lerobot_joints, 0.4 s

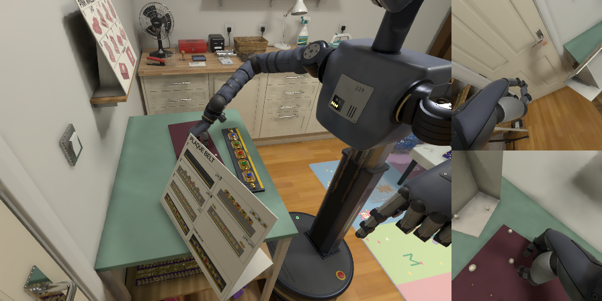R joints 39 68 -63 105 45 -41 51, 521 -323 69, 0 15 -99, 100 0 0, 11, tips 15 28 125, 15 65 125, 6 43 74, -10 40 66, -22 39 59. L joints 69 95 -36 127 91 -83 34, 398 384 413, 0 0 -100, -100 0 0, 0, tips 33 -78 94, 28 -110 122, 5 -40 64, -10 -38 59, -22 -37 55. Torso joints 774. Base. Camera 729 474 718, -31 -72 -62, -93 37 3
{"right_j1.pos": 39.3, "right_j2.pos": 68.2, "right_j3.pos": -63.4, "right_j4.pos": 105.1, "right_j5.pos": 44.9, "right_j6.pos": -41.4, "right_j7.pos": 51.1, "right_grip.pos": 12, "right_thumb_x.pos": 14.8, "right_thumb_y.pos": 28.1, "right_thumb_z.pos": 124.5, "right_index_x.pos": 15.3, "right_index_y.pos": 65.5, "right_index_z.pos": 125.5, "right_middle_x.pos": 6.2, "right_middle_y.pos": 43.1, "right_middle_z.pos": 73.7, "right_ring_x.pos": -9.8, "right_ring_y.pos": 40.0, "right_ring_z.pos": 66.1, "right_little_x.pos": -21.5, "right_little_y.pos": 38.9, "right_little_z.pos": 59.5, "left_j1.pos": 68.6, "left_j2.pos": 95.3, "left_j3.pos": -36.4, "left_j4.pos": 127.1, "left_j5.pos": 90.6, "left_j6.pos": -83.5, "left_j7.pos": 33.9, "left_grip.pos": 0, "left_thumb_x.pos": 32.7, "left_thumb_y.pos": -78.3, "left_thumb_z.pos": 94.5, "left_index_x.pos": 28.4, "left_index_y.pos": -109.7, "left_index_z.pos": 121.5, "left_middle_x.pos": 5.4, "left_middle_y.pos": -40.0, "left_middle_z.pos": 64.3, "left_ring_x.pos": -9.8, "left_ring_y.pos": -37.9, "left_ring_z.pos": 58.5, "left_little_x.pos": -22.2, "left_little_y.pos": -37.2, "left_little_z.pos": 54.6, "t1.pos": 773.6, "forward.pos": 0.0, "left.pos": 0.0, "turn_left.pos": 0.0}

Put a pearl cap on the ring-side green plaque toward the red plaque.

{"right_j1.pos": 39.6, "right_j2.pos": 67.4, "right_j3.pos": -63.3, "right_j4.pos": 104.3, "right_j5.pos": 44.8, "right_j6.pos": -41.6, "right_j7.pos": 50.8, "right_grip.pos": 12, "right_thumb_x.pos": 14.9, "right_thumb_y.pos": 28.6, "right_thumb_z.pos": 124.6, "right_index_x.pos": 15.2, "right_index_y.pos": 65.1, "right_index_z.pos": 125.4, "right_middle_x.pos": 6.0, "right_middle_y.pos": 43.3, "right_middle_z.pos": 73.5, "right_ring_x.pos": -10.0, "right_ring_y.pos": 39.9, "right_ring_z.pos": 65.9, "right_little_x.pos": -21.3, "right_little_y.pos": 38.9, "right_little_z.pos": 59.5, "left_j1.pos": 68.6, "left_j2.pos": 95.2, "left_j3.pos": -36.4, "left_j4.pos": 127.0, "left_j5.pos": 90.5, "left_j6.pos": -83.5, "left_j7.pos": 33.9, "left_grip.pos": 0, "left_thumb_x.pos": 33.1, "left_thumb_y.pos": -77.8, "left_thumb_z.pos": 94.5, "left_index_x.pos": 28.3, "left_index_y.pos": -108.9, "left_index_z.pos": 121.6, "left_middle_x.pos": 5.7, "left_middle_y.pos": -40.0, "left_middle_z.pos": 64.6, "left_ring_x.pos": -9.9, "left_ring_y.pos": -38.0, "left_ring_z.pos": 58.5, "left_little_x.pos": -21.7, "left_little_y.pos": -37.3, "left_little_z.pos": 55.4, "t1.pos": 773.6, "forward.pos": -0.1, "left.pos": -0.1, "turn_left.pos": 0.0}
